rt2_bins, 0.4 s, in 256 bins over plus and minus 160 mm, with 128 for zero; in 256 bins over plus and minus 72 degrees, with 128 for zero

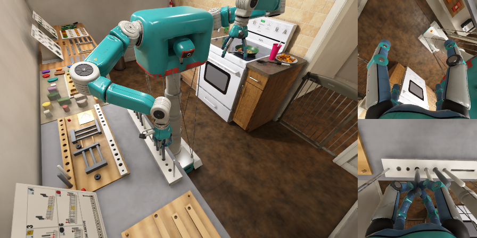R 436 -332 154, 0 -1 -100, -69 73 -1, 10, tips 0 -12 122, 12 0 121, 0 12 121, -12 0 121. L 330 151 445, 0 0 -100, 0 -100 0, 126, tips 0 73 123, 73 0 123, 0 -73 123, -73 0 123. Base. Camera 858 -546 764, -59 42 -69, 56 83 3

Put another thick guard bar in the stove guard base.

0 128 127 108 128 128 128 255 128 128 128 128 128 128 128 128 128 128 128 128 128 128 128 128 128 128 0 128 128 128 128 128 128 128 128 128 128 128 128 128 128 128
